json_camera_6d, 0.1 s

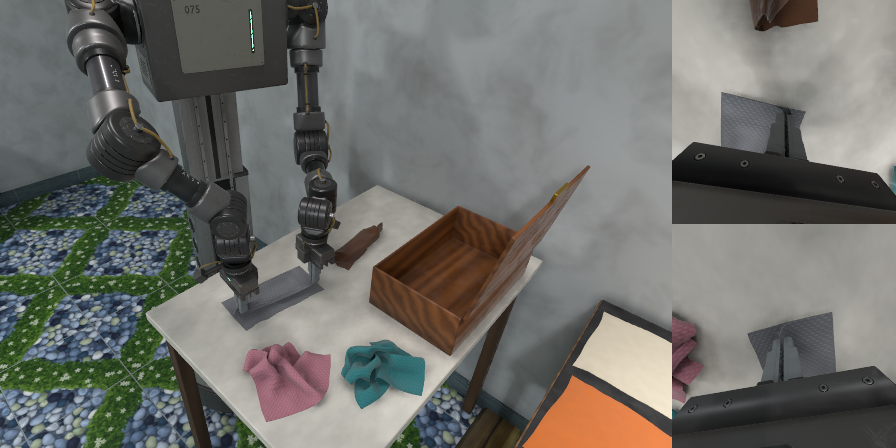R -234 206 1076, -3 82 57, -63 -46 63, 3. L -59 144 1177, -4 82 57, 63 46 -62, 2. Base. Camera 822, 4 -82 -57
{"right": {"position": [-0.234, 0.206, 1.076], "rotation": [-0.773, 0.341, -0.535, -0.633, -0.456, 0.625], "gripper": 0.003}, "left": {"position": [-0.059, 0.144, 1.177], "rotation": [0.774, -0.333, 0.538, 0.631, 0.460, -0.624], "gripper": 0.002}, "base": [0.000, 0.000, 0.000]}

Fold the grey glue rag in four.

{"right": {"position": [-0.234, 0.206, 1.076], "rotation": [-0.773, 0.340, -0.536, -0.633, -0.457, 0.624], "gripper": 0.000}, "left": {"position": [-0.060, 0.144, 1.177], "rotation": [0.775, -0.341, 0.533, 0.631, 0.461, -0.624], "gripper": 0.004}, "base": [0.000, 0.000, 0.000]}
